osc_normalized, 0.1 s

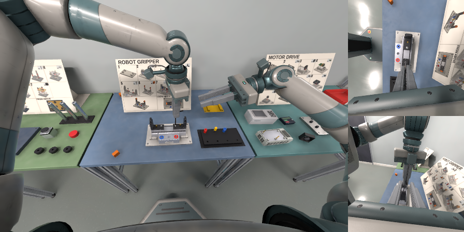R 479 -140 226, 0 94 -34, 100 0 0, 28. L 480 -36 157, 0 -1 -100, 97 22 0, 5. Base. Camera 134 -7 524, 67 -4 -74, -6 -100 0

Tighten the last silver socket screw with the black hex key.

[0.000, 0.000, 0.000, 0.000, 0.000, 0.000, 0.57, -0.003, -0.002, 0.000, -0.014, 0.003, -0.322, 0.93, 0.000, 0.000, 0.000]
